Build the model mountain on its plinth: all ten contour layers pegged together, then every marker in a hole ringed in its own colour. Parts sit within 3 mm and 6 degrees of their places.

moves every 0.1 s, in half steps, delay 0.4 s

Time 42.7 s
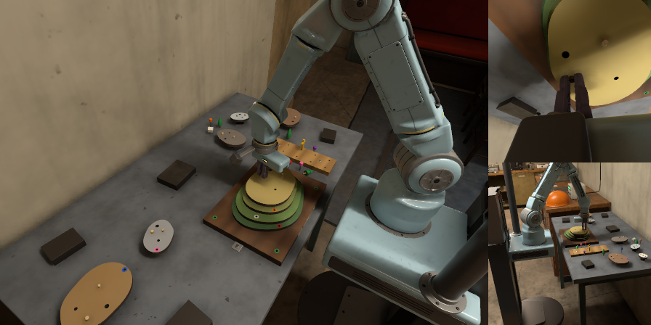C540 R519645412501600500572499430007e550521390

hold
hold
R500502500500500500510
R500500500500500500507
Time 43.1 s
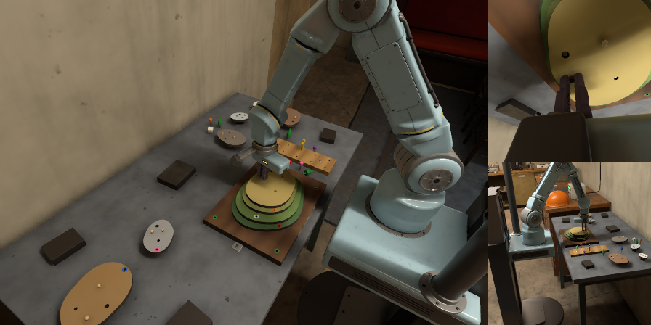C540 R519646412501600500572499430007e549522390

hold
hold
hold
hold
R498490502
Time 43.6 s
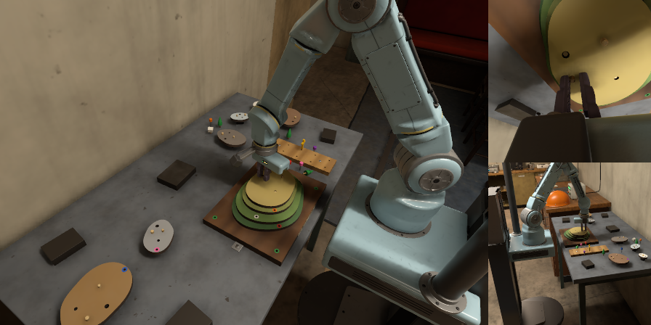C540 R519646412501600500572499430014e549522390

R498482502
R498476500
R496476498
R487484488500500502500
R474494477498500504500
R456500459496502504500
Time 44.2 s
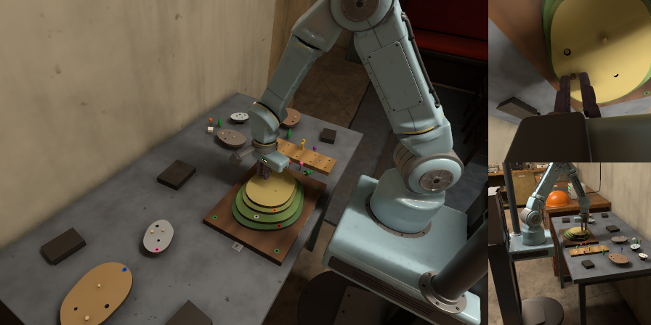C540 R519644412501600500572499430014e551520390

R440502443496504504500
R424502427495502506500
R415500420493502507500
R411500415493504509500
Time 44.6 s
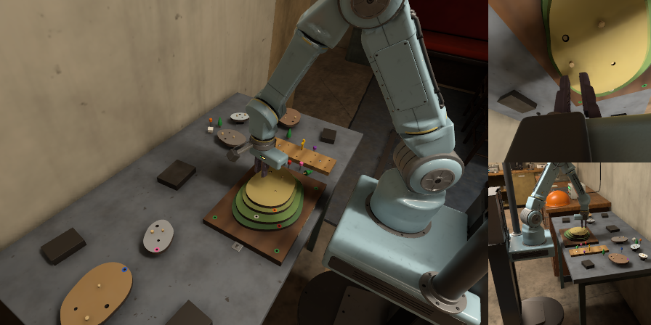C540 R516641409500600499572500430014e552519387

R411500415493504507500e472526467
R409500415493502507500
R409500417493502509500
R411500415493504509500
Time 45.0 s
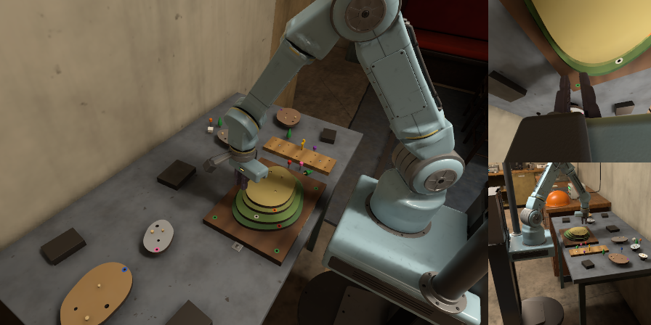C540 R500641394496600495570499429014e547523379

R411500415493504509500
R409500417493504509500
R409500417493504509500
R409500417493502509500
